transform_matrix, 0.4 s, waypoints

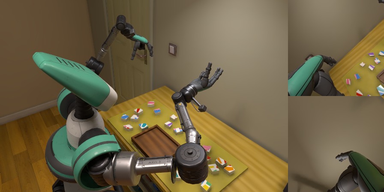R 617 -63 524, 54 5 84, 81 24 -54, 96, tips 15 -12 123, 24 105 124, 6 106 125, -10 40 66, -22 39 60. L 435 319 475, 0 0 -100, -100 0 0, 96, tips 15 12 123, 24 -105 124, 6 -106 125, -10 -40 66, -22 -39 60. Base. Camera -35 -703 947, 35 76 -55, 90 -43 -2
right matrix: 0.230 0.809 0.542 0.617 -0.969 0.242 0.051 -0.063 -0.090 -0.536 0.839 0.524; gripper: 0.096; thumb: 0.015 -0.012 0.123; index: 0.024 0.105 0.124; middle: 0.006 0.106 0.125; ring: -0.010 0.040 0.066; little: -0.022 0.039 0.060
left matrix: -0.001 -1.000 0.001 0.435 -1.000 0.001 -0.003 0.319 0.003 -0.001 -1.000 0.475; gripper: 0.096; thumb: 0.015 0.012 0.123; index: 0.024 -0.105 0.124; middle: 0.006 -0.106 0.125; ring: -0.010 -0.040 0.066; little: -0.022 -0.039 0.060
base: 0.000 0.000 0.000

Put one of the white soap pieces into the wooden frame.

right matrix: -0.248 0.544 0.802 0.685 -0.866 0.246 -0.435 -0.168 -0.433 -0.802 0.410 0.415; index: 0.023 0.106 0.124; ring: -0.010 0.041 0.066; little: -0.021 0.039 0.059
left index: 0.023 -0.106 0.124; little: -0.022 -0.038 0.061
